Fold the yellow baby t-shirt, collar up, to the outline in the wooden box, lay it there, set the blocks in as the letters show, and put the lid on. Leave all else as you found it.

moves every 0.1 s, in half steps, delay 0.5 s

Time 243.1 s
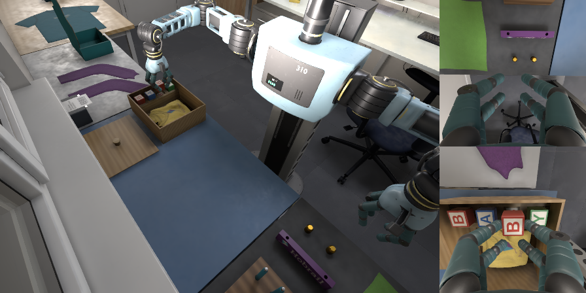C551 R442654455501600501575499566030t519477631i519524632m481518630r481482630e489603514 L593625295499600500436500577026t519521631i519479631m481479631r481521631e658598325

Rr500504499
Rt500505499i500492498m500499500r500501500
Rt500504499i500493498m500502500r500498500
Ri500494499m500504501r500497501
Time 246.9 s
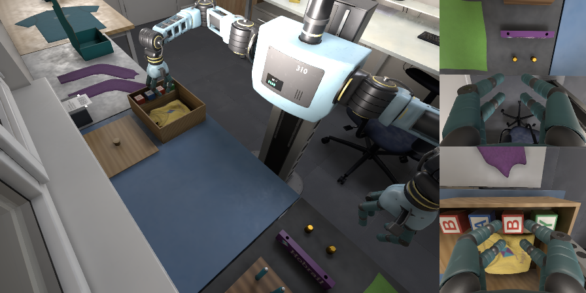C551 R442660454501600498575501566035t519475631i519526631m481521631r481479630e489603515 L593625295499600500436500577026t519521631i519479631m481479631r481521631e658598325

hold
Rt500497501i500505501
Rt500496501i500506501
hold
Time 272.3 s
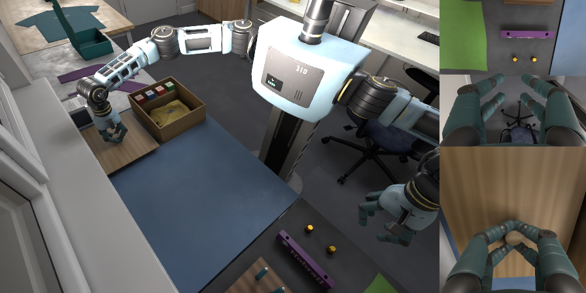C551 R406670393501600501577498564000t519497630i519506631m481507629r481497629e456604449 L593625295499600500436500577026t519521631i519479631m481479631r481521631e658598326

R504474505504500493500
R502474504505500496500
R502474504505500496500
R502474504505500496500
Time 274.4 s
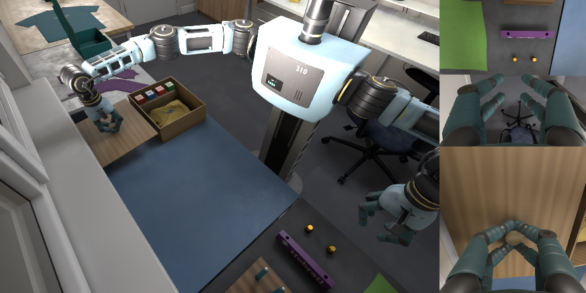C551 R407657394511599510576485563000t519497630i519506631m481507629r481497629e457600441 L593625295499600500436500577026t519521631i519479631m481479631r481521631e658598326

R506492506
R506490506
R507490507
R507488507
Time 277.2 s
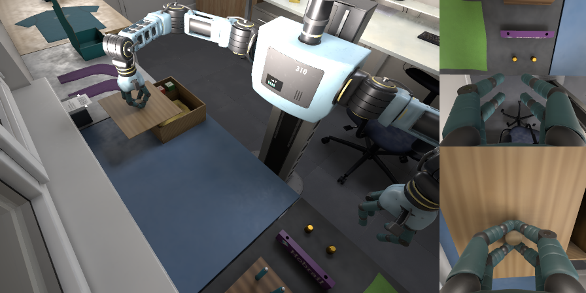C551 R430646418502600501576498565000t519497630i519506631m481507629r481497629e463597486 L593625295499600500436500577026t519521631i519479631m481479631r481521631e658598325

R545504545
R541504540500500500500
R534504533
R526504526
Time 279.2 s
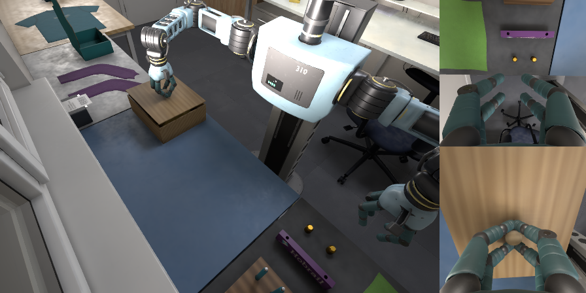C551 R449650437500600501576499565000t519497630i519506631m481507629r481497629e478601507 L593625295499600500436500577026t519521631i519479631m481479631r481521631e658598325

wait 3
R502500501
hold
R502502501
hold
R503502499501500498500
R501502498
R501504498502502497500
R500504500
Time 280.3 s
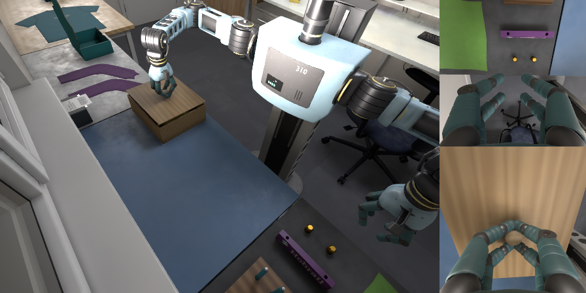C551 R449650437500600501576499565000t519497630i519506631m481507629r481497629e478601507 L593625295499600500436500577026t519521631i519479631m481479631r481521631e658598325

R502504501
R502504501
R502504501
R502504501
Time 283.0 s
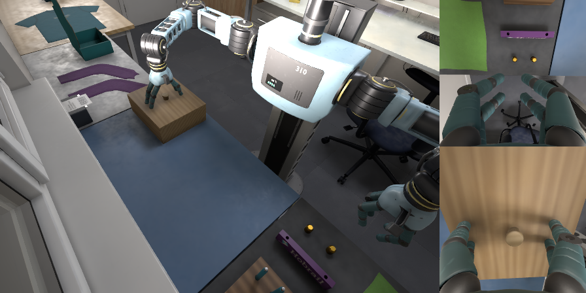C551 R449654436502600502577497564112t519427628i519566631m481565631r481422625e478601506 L593625295499600500436500577026t519521631i519479631m481479631r481521631e658598325

Rt500502501
hold
hold
R502498501
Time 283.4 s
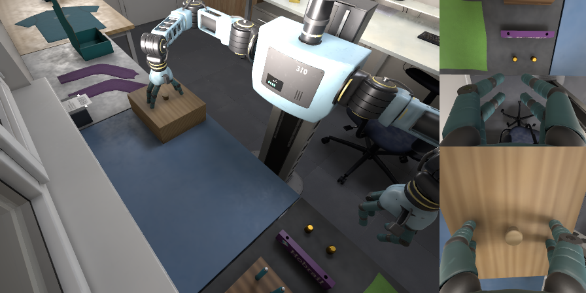C551 R450654436502600502577497564112t519434631i519566631m481566631r481431630e477601506 L593625295499600500436500577026t519521631i519479631m481479631r481521631e658598325

hold
R502496501
R501494503t499500500
R501490503
R501486503t500499499
R502482501
R502478501
R502476501
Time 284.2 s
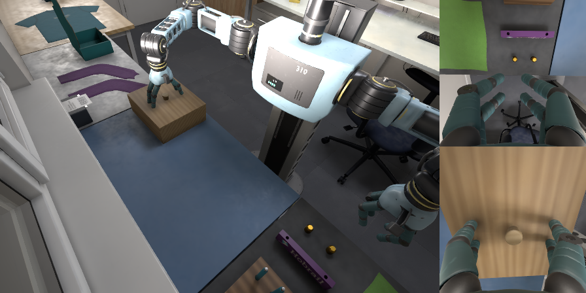C551 R450653436502600502577497564112t519435632i519566631m481566631r481433631e477601506 L593625295499600500436500577026t519521631i519479631m481479631r481521631e658598325

R501472503
R501468503
R501464506
R502464508
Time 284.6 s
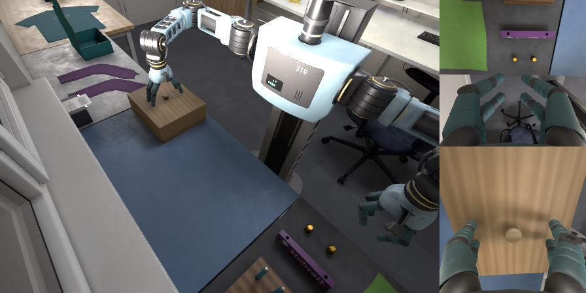C551 R450651436502600502577497564112t518434631i519566631m481566631r481433631e477600506 L593625295499600500436500577026t519521631i519479631m481479631r481521631e658598325

R501464510
R501464513
R501462517499500502500
R501462524
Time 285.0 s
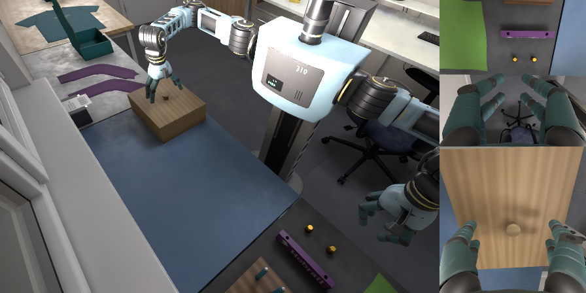C551 R450646437503600502577497564112t518434631i519566631m481566631r481433631e477600506 L593625295499600500436500577026t519521631i519479631m481479631r481521631e658598325

R500462533
R500464538499500502500
R501464540e521512515
R501466540499498502500
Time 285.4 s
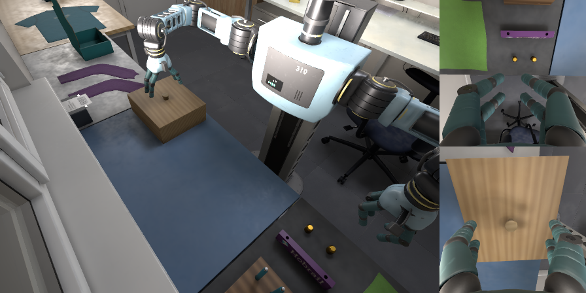C551 R450640438502600502577497564112t518434631i519566631m481566631r481433631e478600506 L593625295499600500436500577026t519521631i519479631m481479631r481521631e658598325

R500466538499498502500
R499468535
R501470532e514494511
R503474530e514488511
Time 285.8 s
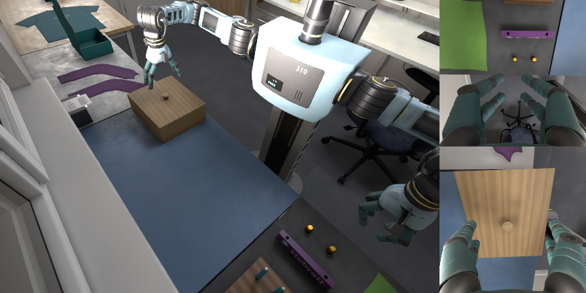C551 R449634443501600501577498564112t518434631i519566631m481566631r481433631e481601509 L593625295499600500436500577026t519521631i519479631m481479631r481521631e658598325

R503476530e514492508
R501476529e513498510
R502476527e511496509
R500478526e511492509
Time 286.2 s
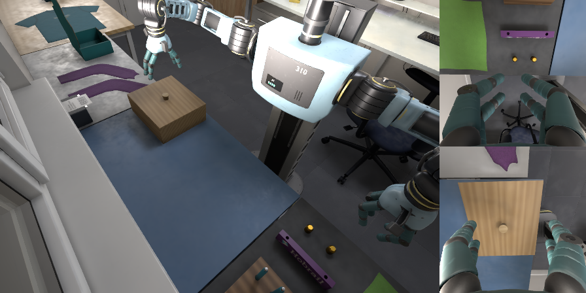C551 R449628449500600500576500565112t518434631i519566631m481566631r481433631e484602511 L593625295499600500436500577026t519521631i519479631m481479631r481521631e658598325

R501480524e511490509
R502484520e511492509
R501490513e505494503
Re502498501
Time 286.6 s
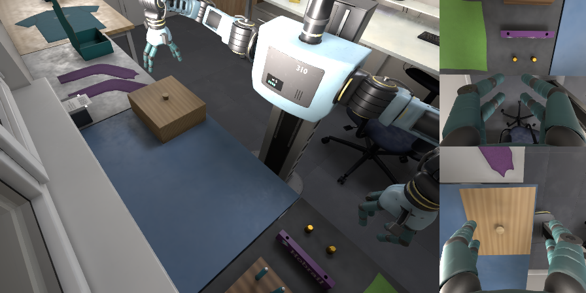C551 R449624454500600500576500565112t518434631i519566631m481566631r481433631e486601513 L593625295499600500436500577026t519521631i519479631m481479631r481521631e658598325

hold
hold
Lt500506500i500494500m500494500r500506500
Lt500518500i500482500m500482500r500518500
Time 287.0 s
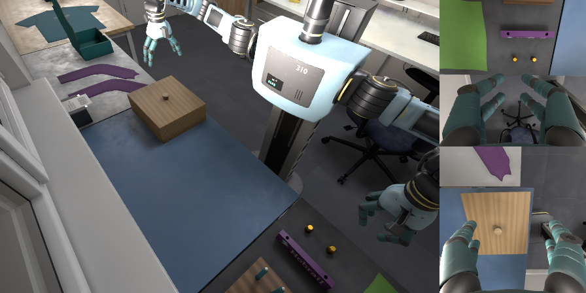C551 R449621458500600500576500565112t518434631i519566631m481566631r481433631e488599514 L593625295499600500436500577026t519521631i519479631m481479631r481521631e658597325

Lt500528500i500471500m500471500r500529500
Lt500535500i500464500m500464500r500536500
Lt500526500i500469499m500469499r500531499
Lt500517499r500520499
hold
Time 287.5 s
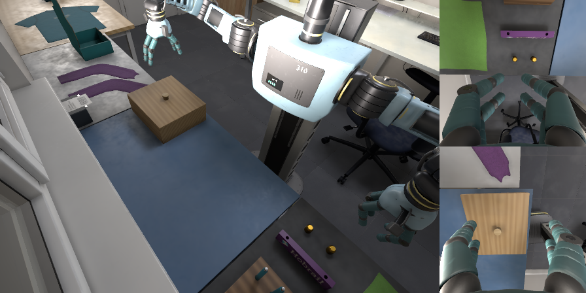C551 R449621458500600500576499565112t518434631i519566631m481566631r481433631e488599514 L593625295499600500436500577032t519524631i519476632m481476631r481524631e658597325

hold
Lt500501500
hold
hold
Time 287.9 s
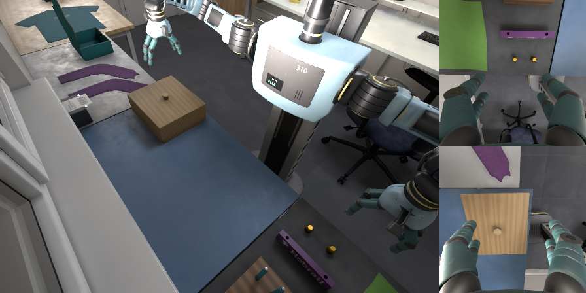C551 R449621458500600500576499565112t518434631i519566631m481566631r481433631e488599514 L593625295499600500436500577105t519561632i519440632m481440632r481560632e658597325

hold
hold
hold
L503500499
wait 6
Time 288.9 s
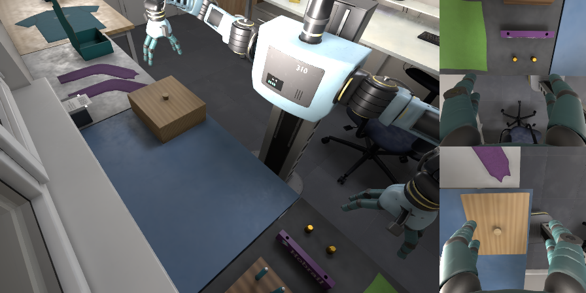C551 R449621458500600500576499565112t518434631i519566631m481566631r481433631e488599514 L593625295499600500436500577112t519566631i519434631m481434631r481566631e658597325

hold
hold
hold
hold
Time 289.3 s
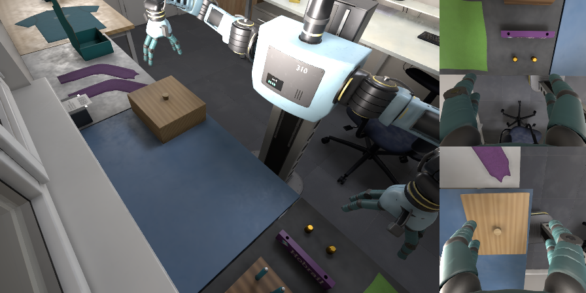C551 R449621458500600500576499565112t518434631i519566631m481566631r481433631e488599514 L593625295499600500436500577112t519566631i519434631m481434631r481566631e658597325

hold
hold
hold
hold
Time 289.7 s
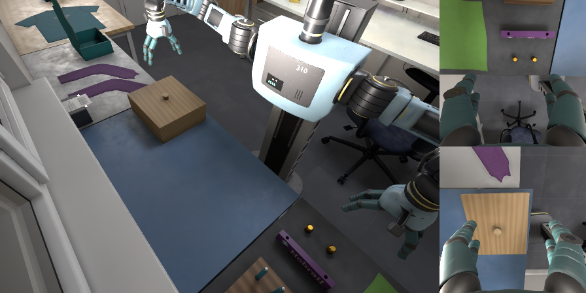C551 R449621458500600500576499565112t518434631i519566631m481566631r481433631e488599514 L593625295499600500436500577112t519566631i519434631m481434631r481566631e658597325

done
